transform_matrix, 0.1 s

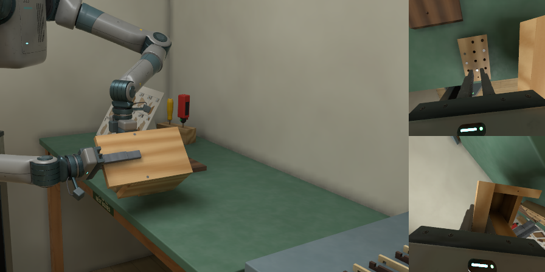R 505 -215 184, 78 62 1, -48 61 -63, 18. L 412 16 81, 0 0 -100, 61 -79 0, 20. Base. Camera 812 -1563 599, -8 97 -25, 100 9 3
right matrix: 0.400 -0.480 0.781 0.505 -0.482 0.615 0.624 -0.215 -0.780 -0.626 0.014 0.184; gripper: 0.018
left matrix: 0.791 0.612 -0.003 0.412 0.612 -0.791 -0.001 0.016 -0.003 -0.001 -1.000 0.081; gripper: 0.020
base: 0.000 0.000 0.000

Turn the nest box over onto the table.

right matrix: 0.192 -0.579 0.792 0.508 -0.195 0.769 0.609 -0.228 -0.962 -0.271 0.035 0.165; gripper: 0.000
left matrix: 0.791 0.611 -0.004 0.412 0.611 -0.791 -0.001 0.016 -0.004 -0.002 -1.000 0.081
base: 0.000 0.000 -0.001
